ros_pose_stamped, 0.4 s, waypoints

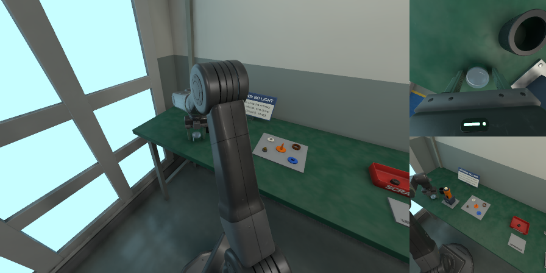R 433 435 16, 0 0 -100, 66 -75 0, 66. Base. Camera -96 49 512, 67 43 -60, 54 -84 0
pose: {position: {x: 0.4333, y: 0.4348, z: 0.0159}, orientation: {x: 0.936, y: 0.353, z: 0.001, w: 0.001}}
gripper: {position: 0.0660}
base: {forward: 0.0000, left: 0.0000, turn_left: 0.000}

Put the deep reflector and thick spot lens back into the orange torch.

pose: {position: {x: 0.4334, y: 0.4355, z: 0.0154}, orientation: {x: 0.936, y: 0.353, z: 0.001, w: 0.000}}
gripper: {position: 0.0400}
